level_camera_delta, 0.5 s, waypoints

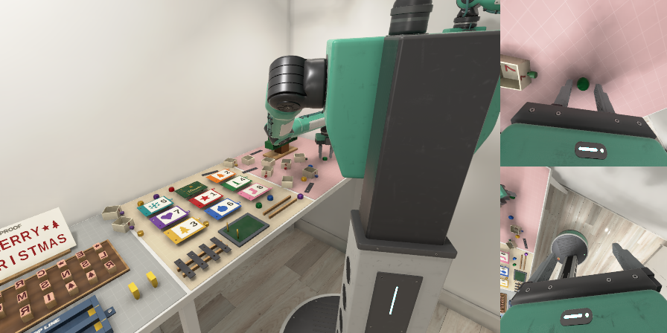R 720 122 1000, 0 100 0, 98 0 -20, 110. L 367 572 1282, -1 100 0, 100 1 -3, 44. Base. Camera 1366, -2 43 90, 100 6 0

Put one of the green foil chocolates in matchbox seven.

R500500500500500500500 L500508500500501500500 B500500500
